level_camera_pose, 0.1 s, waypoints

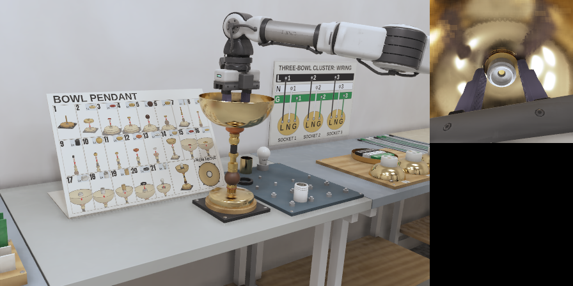R 60 191 1075, 0 100 0, 81 0 58, 44. Base. Camera 425, 1 23 97, 100 -4 0
R515548519500600500581500558044 B500500500

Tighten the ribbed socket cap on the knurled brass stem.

R515548519501600500545499589044
